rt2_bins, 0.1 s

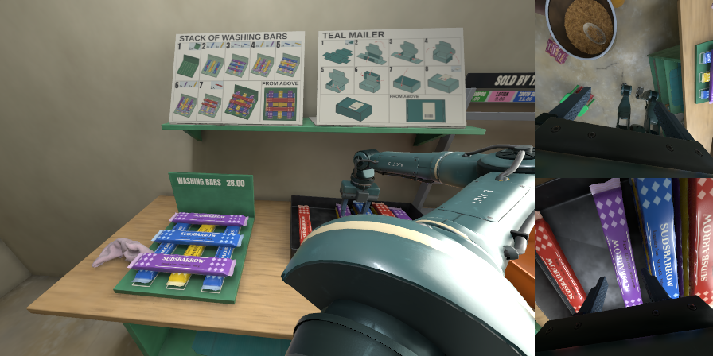R 130 -688 105, 1 -1 -100, -90 -43 0, 59. L 423 228 361, 0 0 -100, 0 -100 0, 110. Base. Head -55 26. Camera 82 -75 507, 52 -74 -44, -82 -57 0

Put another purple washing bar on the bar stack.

0 128 128 122 128 128 126 119 128 128 128 128 128 128 0 128 128 128 128 128
